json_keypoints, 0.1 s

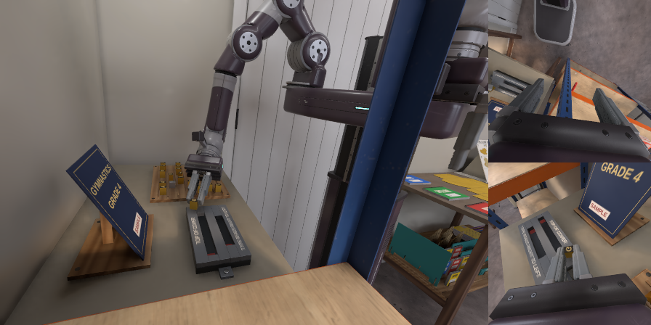R 447 -145 902, 55 61 -57, 74 -67 -1, 17. L 269 208 1111, 0 0 -100, 0 100 0, 94. Base. Camera 672 307 1166, -60 -74 -30, -79 60 11
{"right": {"points": [381.6, -219.0, 970.3, 433.7, -132.9, 902.4, 461.0, -157.6, 902.0]}, "left": {"points": [269.0, 207.7, 1231.0, 269.4, 264.8, 1111.0, 269.4, 150.8, 1110.9]}, "base": [0.0, 0.0, 0.000]}

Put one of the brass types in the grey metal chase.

{"right": {"points": [381.8, -219.0, 965.1, 436.9, -135.7, 897.0, 458.4, -155.2, 896.7]}, "left": {"points": [268.8, 207.7, 1231.0, 269.1, 264.7, 1111.0, 269.1, 150.7, 1111.0]}}
